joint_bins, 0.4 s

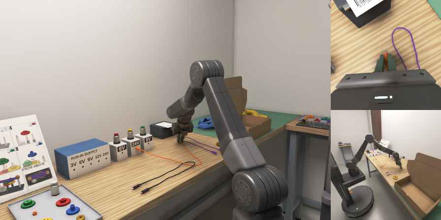R joints 32 48 68 -5 37 10, 610 -432 18, 36 -29 -89, -62 -79 0, 10. Torso joints 358. Base. Camera -119 701 476, 58 -79 -20, -81 -58 -4

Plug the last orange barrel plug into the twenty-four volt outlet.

121 115 132 128 135 129 0 128 128 128 128
